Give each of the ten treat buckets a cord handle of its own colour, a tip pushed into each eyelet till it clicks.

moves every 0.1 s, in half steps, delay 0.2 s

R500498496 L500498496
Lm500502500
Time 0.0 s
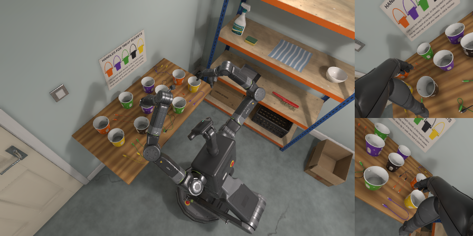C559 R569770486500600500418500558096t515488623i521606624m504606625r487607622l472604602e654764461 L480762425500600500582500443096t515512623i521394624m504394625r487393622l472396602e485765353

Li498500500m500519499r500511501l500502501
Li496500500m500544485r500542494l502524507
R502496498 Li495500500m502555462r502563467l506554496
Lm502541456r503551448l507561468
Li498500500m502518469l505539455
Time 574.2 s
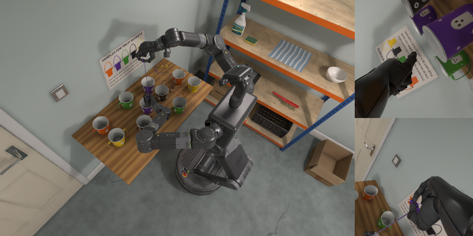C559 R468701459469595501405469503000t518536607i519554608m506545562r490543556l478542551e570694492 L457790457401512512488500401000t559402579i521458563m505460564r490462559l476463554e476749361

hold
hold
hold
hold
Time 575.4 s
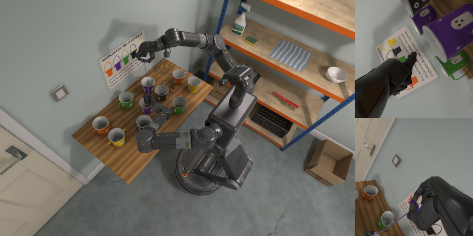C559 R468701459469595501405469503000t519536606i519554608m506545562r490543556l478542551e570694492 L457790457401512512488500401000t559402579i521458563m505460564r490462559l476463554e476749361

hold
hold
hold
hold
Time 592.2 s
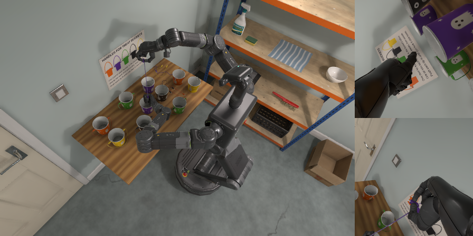C559 R468701459469595501405469503000t517536606i519554609m506545562r490543556l478542551e570694492 L457790457401512512488500401000t559402579i521458563m505460564r490462559l476463554e476749361

R504506502
R504508502
R504506500
R504504500
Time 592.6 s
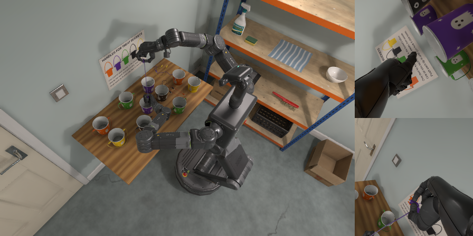C559 R468701459469595501405469503000t517536606i519554609m506545562r490543556l478542551e570695492 L457790457401512512488500401000t559402579i521458563m505460564r490462559l476463554e476749361

hold
hold
hold
hold
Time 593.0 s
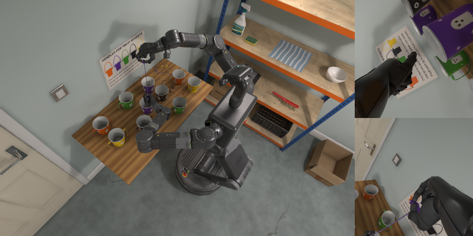C559 R468703459469595501405469503000t516536606i519554609m506545562r490543556l478542551e570695493 L457790457401512512488500401000t559402579i521458563m505460564r490462559l476463554e476749361

hold
Li500501502
Lt510512508i500506517m500500501
Lt515541528i500496546m501499504r500500501
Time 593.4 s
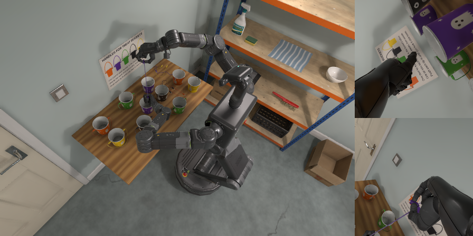C559 R468703459469595501405469503000t516536606i519554609m506545562r490543556l478542551e570695493 L457790457401512512488500401000t559402579i521458563m505460564r490462559l476463554e476749361

Rt502512494i503485488 Lt496573542i498462559m501499506r500499504l501499502
Lt454592537i496437542m501498508r500499505l502499504
Lt448571519r500499504l503499504
Li496467497m500498504r500498504l502499503
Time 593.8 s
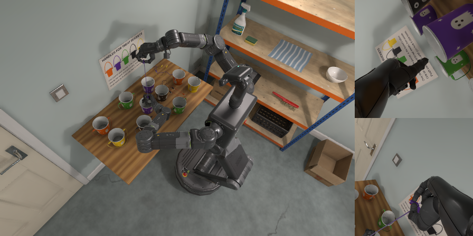C559 R468703459469595501405469503000t516536606i519554609m506545562r490543556l478542551e570695493 L457790457401512512488500401000t573439605i521454611m506459567r490462560l476463555e476749361

Lt483517496m500498502
Lt491507498i499493498
hold
hold
